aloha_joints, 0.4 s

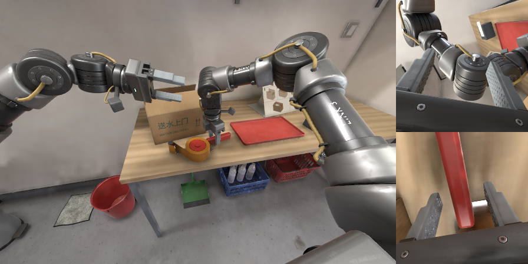R joints 117 19 -127 88 -71 23 56, 587 -248 40, 2 -14 -99, -99 -14 0, 55. L joints 94 22 -63 93 -40 33 144, 496 -83 327, -23 -95 -22, 58 5 -81, 68. Torso joints 556. Base. Head -17 38. Camera 134 -26 465, 75 -23 -61, -30 -96 0
[1.636, 0.376, -1.104, 1.628, -0.695, 0.568, 2.514, 0.61, 2.050, 0.324, -2.216, 1.527, -1.238, 0.397, 0.970, 0.50, 0.556, 0.000, 0.000, 0.000, -0.300, 0.659]

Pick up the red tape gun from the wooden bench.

[1.636, 0.377, -1.103, 1.631, -0.694, 0.567, 2.515, 0.61, 2.004, 0.331, -2.215, 1.540, -1.216, 0.343, 1.000, 0.50, 0.556, 0.000, 0.000, 0.000, -0.300, 0.659]
